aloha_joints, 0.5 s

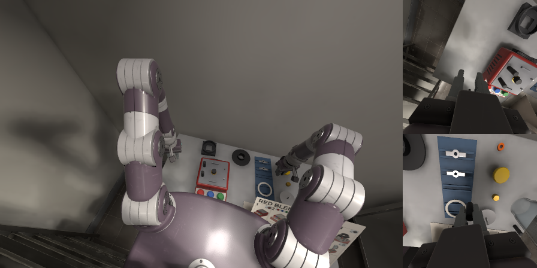R joints 18 57 23 81 -1 19 -38, 455 -311 133, 0 -1 -100, 36 -93 1, 17. L joints 15 42 -4 139 5 4 1, 332 266 250, 0 -1 -100, 35 -94 1, 28. Torso joints 895. Base. Camera 10 29 961, 57 16 -81, 28 -96 0
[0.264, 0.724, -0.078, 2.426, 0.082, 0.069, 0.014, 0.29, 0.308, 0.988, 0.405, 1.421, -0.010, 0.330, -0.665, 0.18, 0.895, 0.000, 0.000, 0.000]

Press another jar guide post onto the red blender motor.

[0.269, 0.723, -0.077, 2.428, 0.085, 0.067, 0.005, 0.29, 0.306, 0.983, 0.407, 1.427, -0.010, 0.327, -0.663, 0.00, 0.895, 0.001, -0.002, 0.000]
